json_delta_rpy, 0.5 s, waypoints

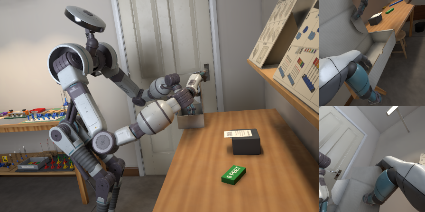R 746 5 232, 25 87 -43, 29 36 89, 66, tips 25 12 153, 30 98 154, 6 99 154. L 606 159 27, -8 -3 -100, -82 57 5, 98, tips 21 2 153, 30 -118 155, 4 -117 155. Base. Camera 871 -1488 495, -24 94 -23, 97 22 -13

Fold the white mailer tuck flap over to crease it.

{"right": {"position": {"x": -38.2, "y": 0.4, "z": -8.2}, "rotation": {"roll": -0.2, "pitch": -22.2, "yaw": 4.9}, "grip": 0.51, "thumb": {"thumb_x": -3.8, "thumb_y": 4.4, "thumb_z": 0.0}, "index": {"index_x": -0.2, "index_y": -0.7, "index_z": 0.0}, "middle": {"middle_x": -0.5, "middle_y": -1.4, "middle_z": 0.0}}, "left": {"position": {"x": -3.3, "y": 1.0, "z": -13.8}, "rotation": {"roll": 0.7, "pitch": 3.4, "yaw": -0.1}, "grip": 0.84, "thumb": {"thumb_x": 0.1, "thumb_y": -0.3, "thumb_z": 0.0}, "index": {"index_x": 0.0, "index_y": 0.1, "index_z": 0.0}, "middle": {"middle_x": 1.9, "middle_y": -3.4, "middle_z": 1.9}}}
